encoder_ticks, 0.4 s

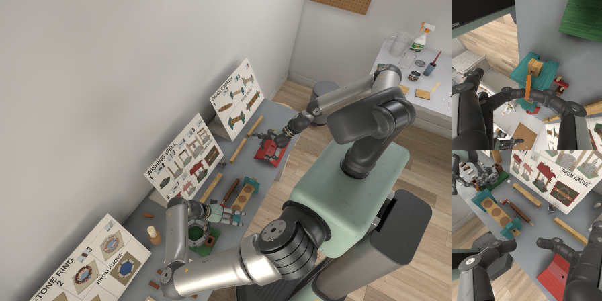R joints 64 82 -105 124 -18 -3 147, 417 -228 211, 34 58 -74, 86 -51 -1, 30, tips 0 -25 129, 23 102 129, 0 23 131, -23 103 129. L joints 39 40 -68 90 -68 5 -38, 370 80 106, -31 -59 -75, 87 14 -47, 2, tips 0 12 128, 23 -77 145, 0 -8 130, -23 -78 145. Torso joints 903. Base. Camera 53 486 1295, 38 -45 -81, -76 -65 1
2779,2975,851,3455,1841,2012,3716,30,0,-25,129,23,102,129,0,23,131,-23,103,129,2494,2504,1276,3069,1275,2107,1617,2,0,12,128,23,-77,145,0,-8,130,-23,-78,145,903,0,0,2048

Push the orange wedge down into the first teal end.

2778,2975,851,3455,1841,2012,3716,30,0,-25,129,23,102,129,0,23,131,-23,102,129,2491,2491,1268,3046,1284,2104,1604,0,0,1,122,23,-78,145,0,11,116,-23,-78,145,903,0,0,2048
